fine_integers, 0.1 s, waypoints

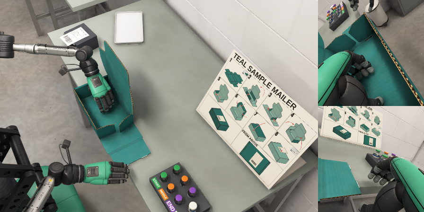R 393 -285 840, 58 1 -81, 70 -52 50, 52, tips 15 14 124, 21 80 125, 4 81 125, -12 81 121, -27 83 109. L 463 26 837, 0 -1 -100, 0 100 -1, 52, tips 15 -13 124, 21 -80 125, 4 -81 125, -12 -81 122, -27 -83 109. Base. Camera 244 -849 1947, 30 53 -79, 86 -51 -1
39318,-28481,84021,23837,13517,7775,5152,1467,1390,12393,2076,8030,12512,415,8054,12498,-1226,8122,12150,-2726,8272,10913,46306,2634,83697,31,31377,-100,5247,1518,-1317,12382,2071,-8031,12519,411,-8096,12507,-1225,-8077,12159,-2746,-8307,10927,0,0,0

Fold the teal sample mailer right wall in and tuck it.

42242,-28169,83078,23848,13522,7760,5065,1479,1377,12393,2078,7981,12515,416,8067,12501,-1232,8227,12144,-2731,8239,10871,46237,2900,81775,-7,31480,325,5651,1218,-1414,12479,2163,-9090,12527,309,-8087,12634,-1220,-8043,12161,-2747,-8306,10929,61,-6,0
